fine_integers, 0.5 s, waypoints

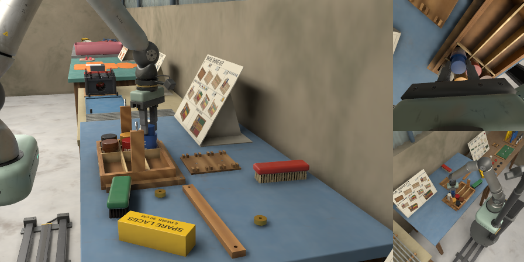R 466 128 98, 1 0 -100, -71 -70 0, 35. Base. Camera 286 -1065 441, 26 92 -28, 96 -27 0
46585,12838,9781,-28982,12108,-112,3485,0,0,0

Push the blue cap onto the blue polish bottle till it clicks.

46452,12884,10694,-29009,12117,-67,2494,2,17,0
